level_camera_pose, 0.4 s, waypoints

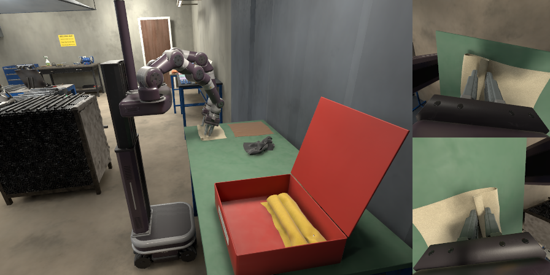R -17 603 1456, -35 94 -5, -93 -35 -12, 20. L -37 602 1626, -35 94 -4, 93 35 12, 20. Base. Camera 631, -2 40 92, 100 4 0
R496651614465594495407465488020 L491651656465594496593535512020 B500500500

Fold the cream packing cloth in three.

R503646615472596497405472488020 L498646657472596497595528512020
